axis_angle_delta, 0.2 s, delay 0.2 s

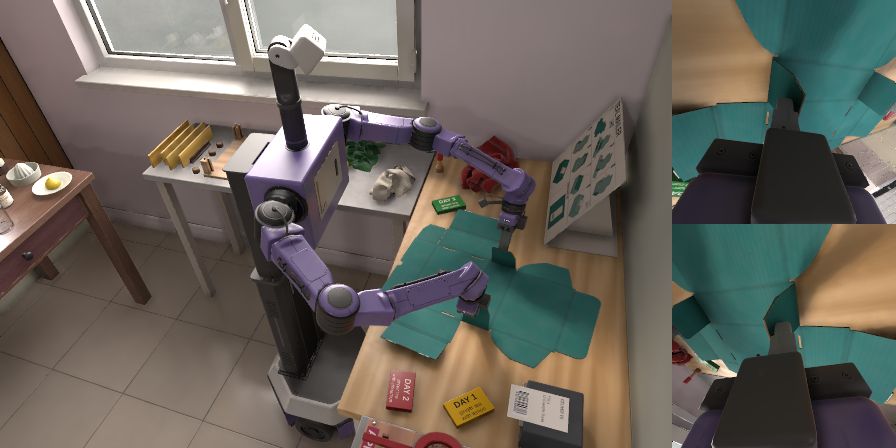R 573 -149 76, 8 36 -93, -20 -91 -36, 0. L 629 108 75, -8 -35 -93, -20 -91 36, 0. Base. Camera 611 -1069 1219, -31 68 -66, 94 32 -11

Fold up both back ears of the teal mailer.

right position: 1.1 4.7 -4.0; rotation: 0.93 -0.38 0.01 2.3
left position: -1.0 -4.7 -4.0; rotation: -0.97 0.22 0.02 2.3
base: 0.0 0.0 0.0
